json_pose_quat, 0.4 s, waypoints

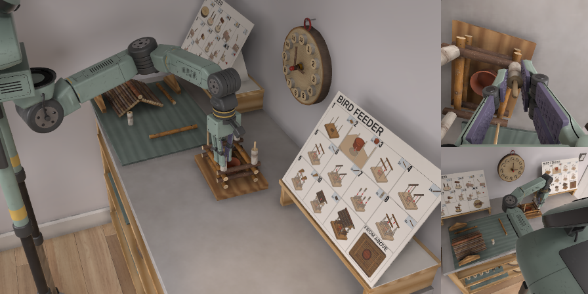R 699 -279 129, 1 0 -100, -98 -22 -1, 18. Base. Camera 233 -1357 982, 32 76 -57, 92 -38 1
{"arm": {"position": [0.699, -0.279, 0.129], "rotation": [0.002, -0.782, 0.624, -0.004], "gripper": 0.018}, "base": [0.000, 0.000, 0.000]}

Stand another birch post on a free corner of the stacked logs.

{"arm": {"position": [0.699, -0.279, 0.126], "rotation": [0.001, -0.782, 0.624, 0.000], "gripper": 0.028}}
